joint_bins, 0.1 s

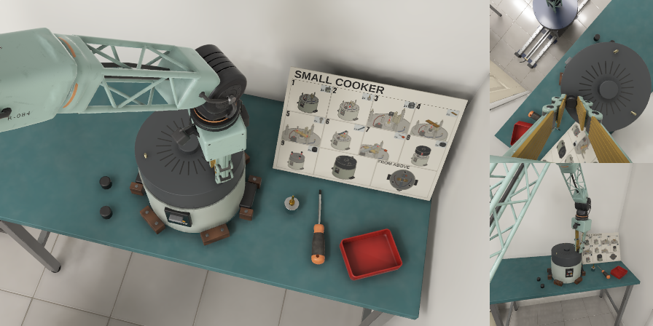R joints 38 40 94 0 46 -162, 678 -501 1015, 0 0 -100, 83 56 0, 29. Torso joints 146. Base. Camera 167 -679 2141, 43 10 -90, 24 -97 0

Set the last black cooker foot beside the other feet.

128 128 128 128 128 127 0 128 128 128 128
